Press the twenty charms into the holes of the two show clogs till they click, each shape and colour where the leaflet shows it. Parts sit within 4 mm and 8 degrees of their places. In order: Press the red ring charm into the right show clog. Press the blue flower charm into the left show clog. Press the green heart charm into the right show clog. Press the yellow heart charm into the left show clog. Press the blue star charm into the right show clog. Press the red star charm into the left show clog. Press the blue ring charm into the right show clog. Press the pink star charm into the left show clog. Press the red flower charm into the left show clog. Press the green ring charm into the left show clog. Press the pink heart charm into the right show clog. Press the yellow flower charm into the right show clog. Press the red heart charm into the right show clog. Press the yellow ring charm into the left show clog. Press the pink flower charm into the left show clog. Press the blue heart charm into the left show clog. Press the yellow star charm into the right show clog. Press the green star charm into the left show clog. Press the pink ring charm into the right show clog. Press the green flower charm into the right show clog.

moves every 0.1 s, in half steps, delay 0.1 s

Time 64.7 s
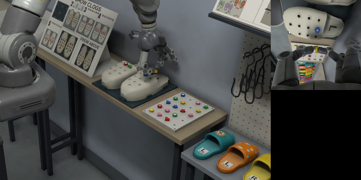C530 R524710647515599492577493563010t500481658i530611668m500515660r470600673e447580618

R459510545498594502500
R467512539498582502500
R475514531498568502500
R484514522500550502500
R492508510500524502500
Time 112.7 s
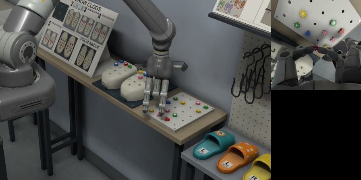C530 R530725622500600500484500401010t500481658i530600673m500514660r470602673e457588621

R446454571500436500500
R444460577500434502500
R446472577500436502500
R452484573500440500500
R465502561500450500500
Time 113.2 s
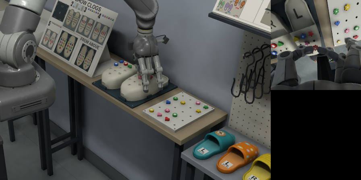C530 R513713644500600500548500412010t500481658i530600673m500514660r470600674e443578618

R477512548500462502500
R489512528500478502500
hold
hold
hold
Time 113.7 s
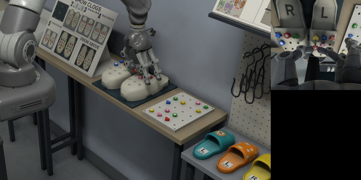C530 R509714653500600500568500427010t500481658i530600673m500514660r470600674e443579620

R500512500
R500524502
R502522502
R502514500
R500506498
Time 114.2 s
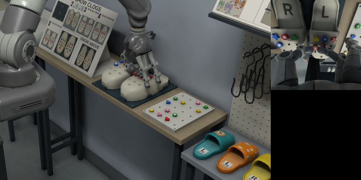C530 R509718653500600500568500426010t500481658i530600673m500514660r470600674e444581621

R498504500t500502499m500497499
R500502500t500501500m500499500
Rt500499500m500501500
Rt500498500m500503500
Rt500497500m500504500
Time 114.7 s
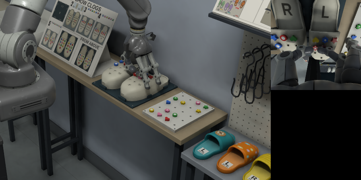C530 R509719653500600500568500426011t500481658i530600673m500514660r470600674e445582622

Rt500498500
hold
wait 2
R500498500m500502501
R500494500
R500490500i500504498r500504498
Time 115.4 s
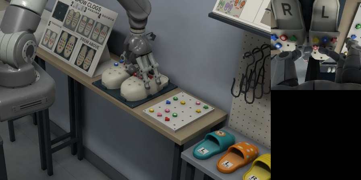C530 R509719653500600500568500426017t500478658i530600673m500518660r470600674e444581621

R500490500i500514492r500514492
R500494500i500518488r500519488
Rt500501500i500516489r500517488
Ri500511491r500511491
Ri500507494r500506495
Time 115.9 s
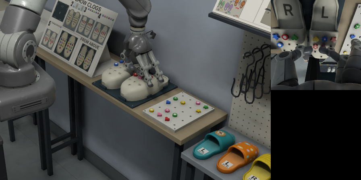C530 R509717653500600500568500426017t500478658i530617663m500519660r470617663e444581621

Rt500504500i500504496m500496500r500504496
Rt500505500m500495500
Rm500495500
Rt500504500m500495500
Rt500504500m500495500
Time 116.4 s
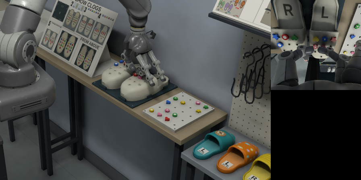C530 R509717653500600500568500426008t500483658i530624657m500514660r470624657e444581621

Rt500504500m500495500
Rt500504500m500495500
R500498500t500504500
R500500500t500500499m500499499
R500504500t500502498i500499502m500495497r500500501
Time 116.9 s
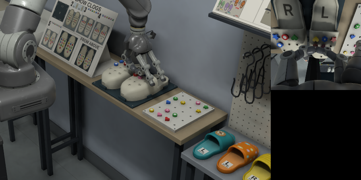C530 R509717653500600500568500426000t500488659i530624657m500509661r470624656e444581621

R500510500i500497503r500498503
R500512500i500494505r500494505
R500510500i500493506m500497499r500493506
R500510500t500503499i500492506m500495498r500494505
R500514498t500505498i500492506m500492496r500492506
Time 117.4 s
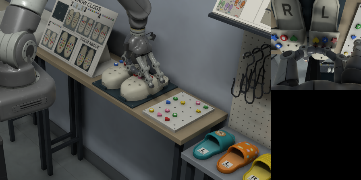C530 R509719653500600500568500426000t500488657i530618662m500507659r470619662e445582622

R500518498t500507497i500492506m500490495r500492506
R500520498t500506497i500492505r500492506
Ri500492505r500492505
Ri500492505r500492505
Ri500492505
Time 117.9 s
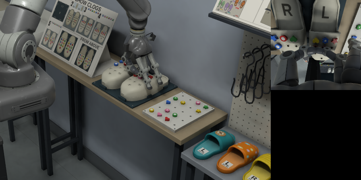C530 R509719653500600501568500426000t500488656i530606671m500506658r470607670e445582622

Ri500493504r500494503
R500514498i500496502
R498506498i500498501r500496502
R498496498i500499500r500497501
R498482498t500502499i500506496m500496498r500504498
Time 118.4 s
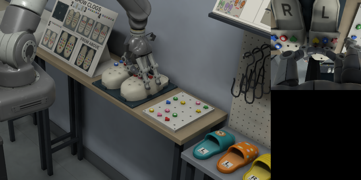C530 R509719653500600500568500426000t500488656i530599675m500506658r470600674e445582621

R502470496500498500500t500494501i500516490m500506500r500516490
R516474478500492500500t500489502i500521486m500513501
R533488457500488500500m500513501r500516489
R549502439500482500500t500493500i500512491r500513490
R558512425500478500500t500497500i500507494
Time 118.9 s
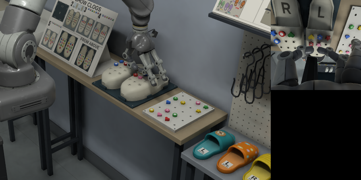C530 R513714648500600500571500430013t500480658i530617663m500516660r470615665e446579618

R564524415500474500500i500505496
R570532409500472500500r500502498
R572536408500472500500
R570540407500474500500
R566540413500474500500
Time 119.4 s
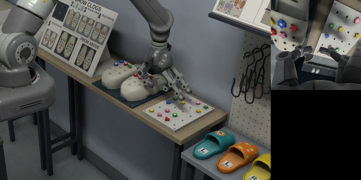C530 R533722622500600500588500453020t500477658i530625656m500520660r470624657e467584606

R560540421500476498500
R549536433500482498500
R537528449500486500500
R521516472
R506504492500498498500
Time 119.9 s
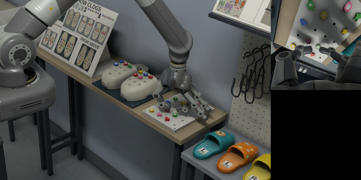C530 R546731605499600500595501469020t500477658i530625656m500520660r470624657e479590599

hold
hold
R500508500
R502516500
R500516502
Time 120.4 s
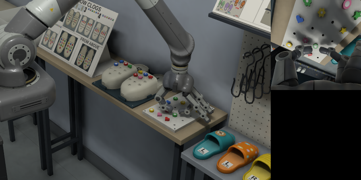C530 R547733604500600500595500470020t500477658i530625656m500520660r470624657e480592598

R500512502
hold
hold
Rt500505500m500496500
Rm500495500
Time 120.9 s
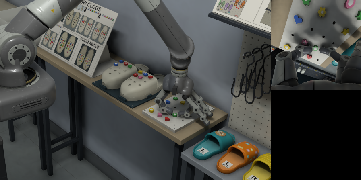C530 R547735604500600500595500470020t500477658i530625656m500520660r470624657e481592599

Rt500505500m500495500
Rt500504500m500495500
Rt500499500m500499500
Rt500500499i500496503m500496498r500497503
Rt500501498i500493506m500496497r500493506
Rt500503498i500493506m500495498r500493506
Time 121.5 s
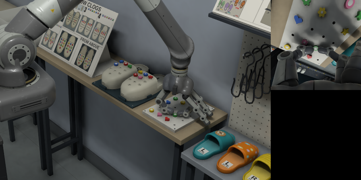C530 R547735604500600500595500470011t500481658i530623659m500515660r470623658e481592598

Ri500492506r500492506
Ri500492506r500492506
Ri500492506r500492506
Ri500492505r500492505
R500494500i500492505r500493505
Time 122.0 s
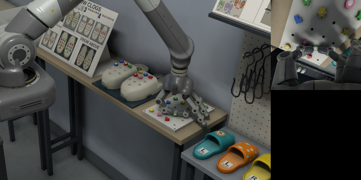C530 R547735604500600500595500470011t500481658i530611668m500515660r470611668e481592598

R500484500
R500474500i500494503r500495503
R496468502500498500500r500499500
R484464520500494500500
R469464541500490500500i500498501r500499500
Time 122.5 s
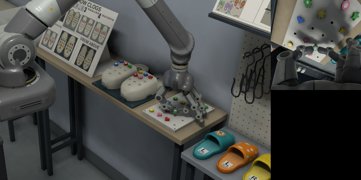C530 R547730604500600500596500471011t500481658i530602673m500515660r470604672e479589598

R455464563500486500500r500496502
R444466575498484502500
R440468583498480502500
R438472587500478500500
R440476583500480500500
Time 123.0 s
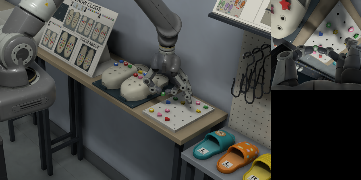C530 R532720624500600500599500487011t500481658i530600674m500515660r470601673e464580604

R442478577500482502500
R450482569500484502500
R461486553500488500500
R479492530500494500500
hold
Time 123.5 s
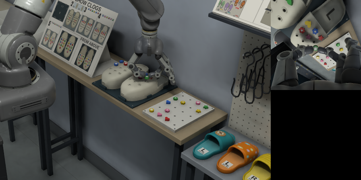C530 R519714642501600500600499501011t500481658i530600674m500515660r470601673e455577608

hold
hold
R500512502
R500524504502500500500
R500526502
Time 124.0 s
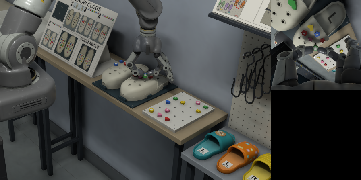C530 R519716643500600500600500501011t500481658i530600674m500515660r470601673e457578609

R500518498
R500508500
hold
R500502500
hold
Rt500504498i500501500m500494497
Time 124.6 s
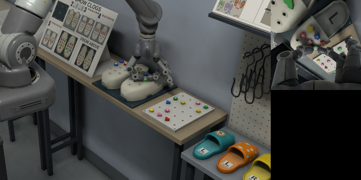C530 R519719643500600501600500501011t500481658i530600674m500515660r470601673e458580610

R500506500t500507497m500490495
R500510500t500509496i500498501m500487493r500498501
R500514500i500496502r500496502
R500518500i500496502r500495502
R500520500i500496502
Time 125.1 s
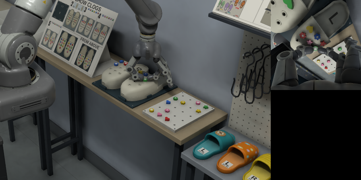C530 R519720643501600501600499501011t500481658i530598675m500515659r470598675e458580610

R500522500
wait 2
R500516500t500506498m500490496r500499500
R500510500t500502499m500496499r500499500
R500506500t500499500m500501500r500501500
R500500500t500498500r500501500
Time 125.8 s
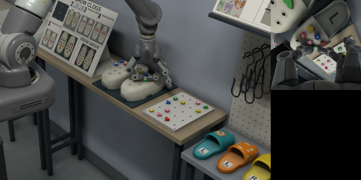C530 R519720643500600501600500501011t500481657i530596676m500515659r470594676e458580610

R500492500t500499500
R500484494
R501486472500498500500t500498501i500514492m500504501r500514493
R505494448i500517491r500520489
R514508428t500498501i500516490r500519488
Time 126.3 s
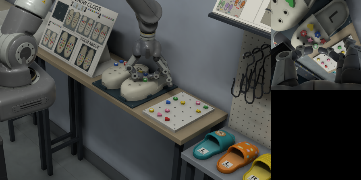C530 R519718639500600501600500502016t500479657i530602673m500518659r470603672e458577606

R522520420i500515489r500512491e525502477
R528532415500500502500r500509493e535510477
R534538415i500510492r500508494
R536540417
R536538425r500502498
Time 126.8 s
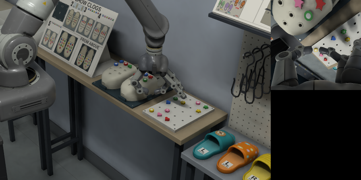C530 R526725617499600501600501503019t500478658i530622659m500520660r470623658e468580599

R531532437r500502498
R525528451i500501499
R513516472
hold
hold
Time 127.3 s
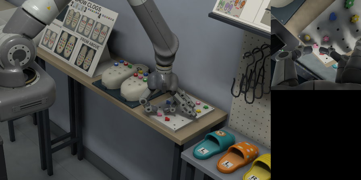C530 R533732603499600501600501503019t500478658i530624657m500520660r470622659e475583594

R500498500498500500500
R500500500
hold
hold
R500506500
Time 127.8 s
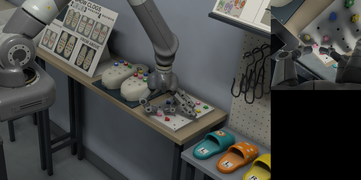C530 R532732604499600500600501502019t500478658i530625657m500520660r470622659e475584595

R500514500500502498500
R500516500
R500512500
hold
R500502500
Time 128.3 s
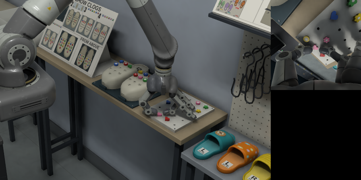C530 R532735604500600500600500502019t500478658i530625657m500520660r470622659e476585595

Rt500504500m500496501
Rt500505500
Rt500505500m500495500
Rt500504500m500495500
Rt500499500m500499499
Rt500500499i500497503m500496498r500501499
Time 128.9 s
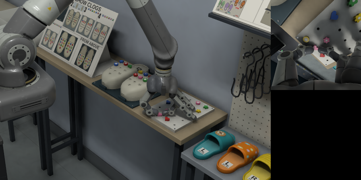C530 R532735604500600500600500502011t500482658i530625657m500516661r470622659e476585595

Rt500501498i500493506m500495497r500496503
Rt500503498i500493506m500495498r500493505
Ri500492506r500494505
Ri500492506r500497502
Ri500492506r500498502
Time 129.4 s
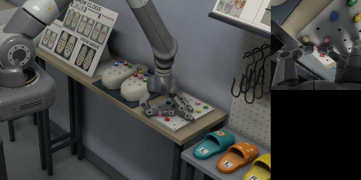C530 R533735604501600500600499502010t500481658i530616664m500515660r470614666e476585596

R500500500i500492505
R498494500t500504498i500493505r500495503
R498486500
R500476500i500494504r500496503
R500466502500496500500i500498501r500495503
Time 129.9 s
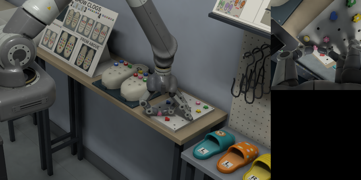C530 R532734604501600500600499502010t500481658i530608670m500515660r470609669e475584595

R494458514500478500500r500496502
R483454530502454498500i500499500r500500499
R477452544502434498500i500498501r500498501
R471450551502420498500i500497501r500496502
R467452561504408498500i500496502r500494503
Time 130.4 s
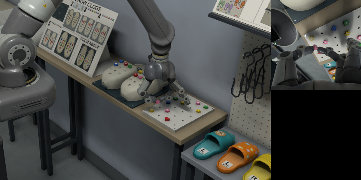C530 R528721611502600502591498541010t500482658i530604672m500515660r470605671e466575590

R462454569504402498500
R456462575504398500500
R452472579502396502500
R450484583500396502500
R448492587498396500500
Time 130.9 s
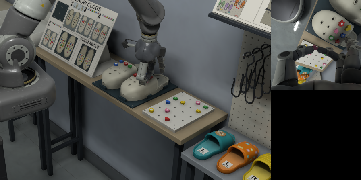C530 R516710631499600505517495598010t500482658i530601674m500515660r470600674e462571587

R444498587498396500500
R444504585498396500500
R448508583500396498500
R450512581500398496500
R452512573500404496500
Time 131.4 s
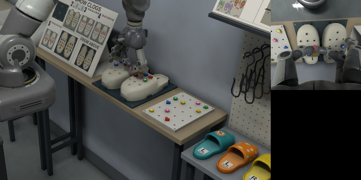C530 R503711653497600501432497573010t500482658i530601674m500515660r470600674e464574593

R459514567500414496500
R467514557502430496500
R475512547502448498500
R485506526502472500500
hold
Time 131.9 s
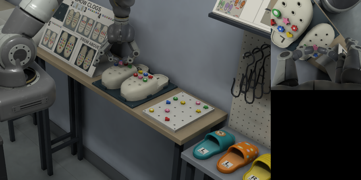C530 R492714671500600499400500504010t500482658i530601674m500515660r470600674e467580601

hold
hold
R500508498500510500500
R502514496498516500500
R502514498498512500500
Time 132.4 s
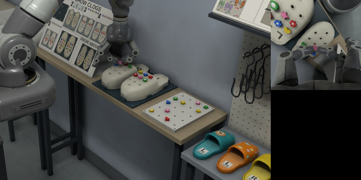C530 R492716671500600500400500507010t500482658i530601674m500515660r470600674e467581602

R500512500500506500500
R500512498
R500512498
hold
R500502500t500503499m500497499
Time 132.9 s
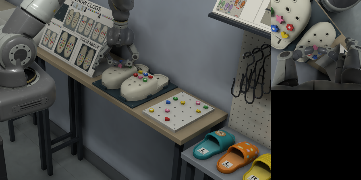C530 R492719671500600499401500511010t500482658i530601674m500515660r470600674e468582603

R500500500t500501500m500499500
Rt500499500m500501500
Rt500497500m500502500
Rt500496500m500503500
Rt500497500
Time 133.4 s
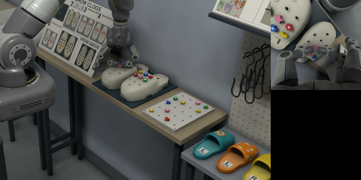C530 R492719671500600500401500511012t500481658i530601674m500516660r470600674e468582603

hold
Rt500498500
hold
R500498500t500498501
R500494500
R502490500t500500501i500503498m500501500r500503498
R504490500t500501500i500513492r500513492
R502494500i500516490r500518489
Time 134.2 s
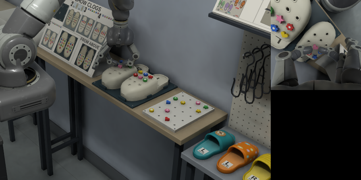C530 R492718671500600500401500511017t500478658i530602673m500518661r470602673e467582602

Ri500517488m500500499r500517488
R500498500i500512491r500511491
Ri500508494r500507494
Ri500504496
Rr500503498
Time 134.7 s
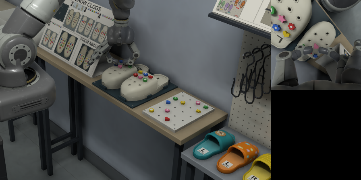C530 R493717671500600500401500511017t500478658i530624658m500518660r470623658e467581602

Rt500505500i500501499m500495500
hold
Rt500505500
Rt500504500m500495500
Rt500503500m500495500
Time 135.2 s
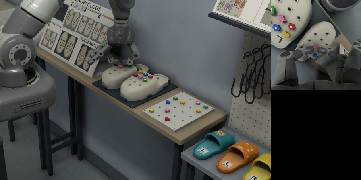C530 R493717671500600500401500511007t500483658i530622659m500514660r470625657e467581602

Rt500504500m500495500
Rt500504500m500495500
Rt500504500
R500502500t500504500m500498500
R500508500t500501499i500502498m500497499r500499501
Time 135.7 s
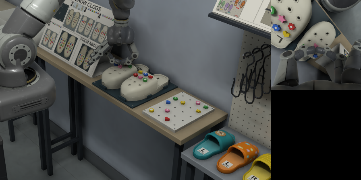C530 R493717671500600500401500511000t500488659i530622659m500508661r470625657e467582602

R500512500t500502498i500499501m500496498r500494505
R500512500i500497502r500493506
R500510500i500496503m500496498r500493506
R500512498t500504498m500493497r500493505
R500516498t500506497i500492506m500490495r500493505
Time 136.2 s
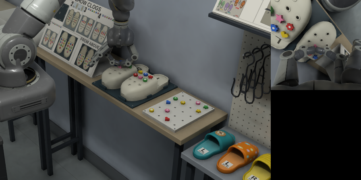C530 R493719671500600500401500511000t500488657i530618662m500507659r470618663e468583603

R500518498m500489495r500492506
R500518498498500500500i500492506r500492505
Ri500492505m500490496r500492505
Ri500492505r500494504
Ri500493504r500493504
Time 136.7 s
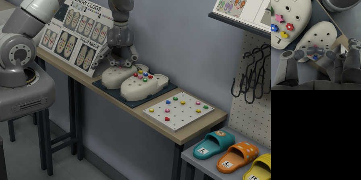C530 R493719671501600499401501511000t500489656i530606671m500507658r470605672e468583604

Ri500493504r500495503
R500512498r500498501
R500502498i500496502r500498501
R500490498t500504499i500500499m500492497r500501499
R500476498t500498500i500511493m500501499r500511493
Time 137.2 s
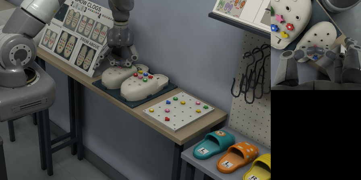C530 R493719671500600499401500511000t500488657i530599675m500506659r470600674e467582603

R510468490500498500500t500492500i500518489m500511500r500520487
R529472477500494500500t500489501i500520487m500514501r500520486
R549482461502488502500t500491501i500515489r500513490
R565490447502486502500i500509492r500506494
R579496436502484502500i500504496r500505496
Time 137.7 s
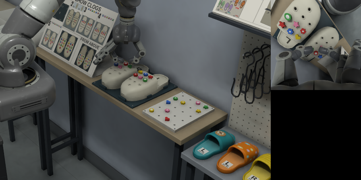C530 R503712662500600500400500504019t500478658i530623659m500520660r470622660e470579595

R588502430502482502500i500502498
R594508426500482502500i500504496r500503497e535514457
R598512422500484500500r500504497
R600518424502484500500
R600524428502484502500i500503497r500503497
